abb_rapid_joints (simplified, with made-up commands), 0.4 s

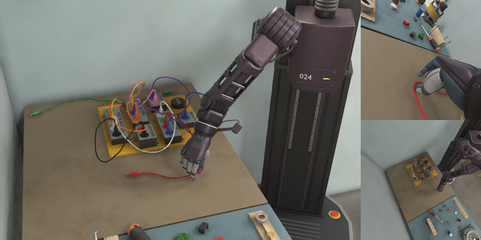R joints 120 -10 147 121 -31 -39 -134, 472 -298 21, -1 -9 -100, 97 -25 2, 12, tips 12 22 104, 13 57 105, 5 36 62, -8 34 55, -18 33 50. Torso joints 575. Base. Camera 1415 -100 829, -81 -21 -55, -24 97 -1
MoveAbsJ [120.1,-10.2,147.2,120.7,-30.8,-38.9,-133.8], v10, fine, tool0;
g_MoveTo 12.2;
Set_thumb [12.4,21.8,104.4];
Set_index [12.6,56.8,105.4];
Set_middle [5.2,36.3,62.3];
Set_ring [-8.2,34.3,54.8];
Set_little [-18.0,32.9,50.0];
Set_torso [574.7];
Set_base [0.0,0.0,0.0];

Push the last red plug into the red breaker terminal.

MoveAbsJ [129.2,-8.9,146.2,121.7,-38.9,-33.6,-134.8], v150, fine, tool0;
g_MoveTo 12.4;
Set_thumb [12.3,22.0,104.4];
Set_index [12.5,56.4,105.4];
Set_middle [5.1,36.6,62.0];
Set_ring [-8.2,34.3,54.4];
Set_little [-17.5,33.2,49.4];
